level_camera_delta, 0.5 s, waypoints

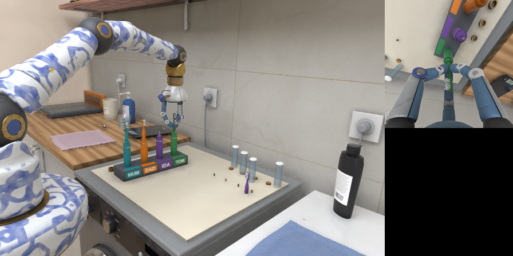R -61 273 1063, -2 100 6, -55 -6 84, 5, tips 0 -10 145, 9 5 146, -9 5 146. Base. Camera 441, 1 26 97, 100 -3 0

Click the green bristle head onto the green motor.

R500514500500500500532t500528480i464481465m537479465 B500500500
